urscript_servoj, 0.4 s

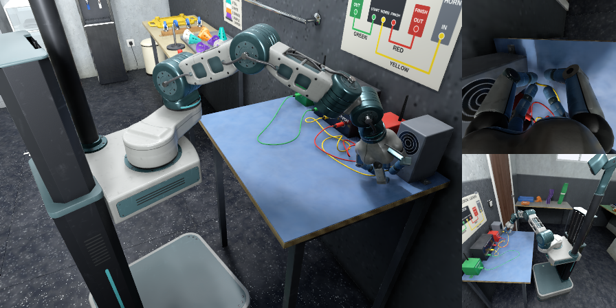R joints -27 94 58 62 -30 36 -165, 564 -401 42, 49 -13 -86, -41 84 -36, 23, tips 0 -17 157, 26 0 158, 0 26 158, -17 0 157. Torso joints 538. Base. Camera -185 -718 614, 47 66 -58, 80 -60 -4
servoj([-0.4719, 1.6405, 1.0140, 1.0895, -0.5182, 0.6285, -2.8735])
rq_move(218)
set_thumb([0.000, -0.017, 0.157])
set_index([0.026, 0.000, 0.158])
set_middle([0.000, 0.026, 0.158])
set_ring([-0.017, 0.000, 0.157])
set_torso([0.538])
set_base([0.000, 0.000, 0.0000])

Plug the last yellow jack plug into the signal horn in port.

servoj([-0.4406, 1.5816, 1.0281, 1.0553, -0.5098, 0.6390, -2.8472])
rq_move(217)
set_middle([0.000, 0.027, 0.158])
